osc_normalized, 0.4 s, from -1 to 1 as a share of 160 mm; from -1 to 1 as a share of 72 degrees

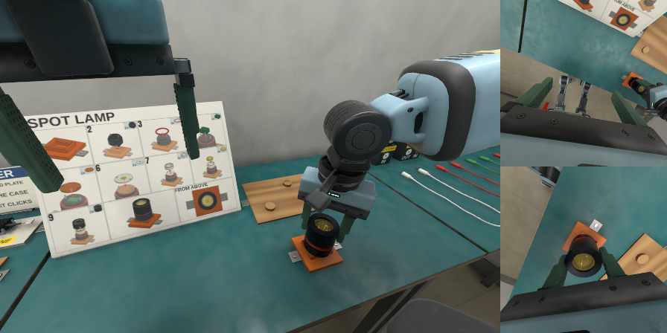R 389 -287 76, 0 0 -100, 83 56 0, 57. L 431 -12 289, 0 0 -100, 0 -100 0, 110. Base. Camera 238 -42 377, 75 -40 -53, -47 -88 0

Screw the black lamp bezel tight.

[0.001, 0.000, -0.002, -0.003, -0.002, -0.537, 0.10, 0.000, 0.000, 0.000, 0.000, 0.000, 0.000, -1.00, 0.000, 0.000, 0.000]
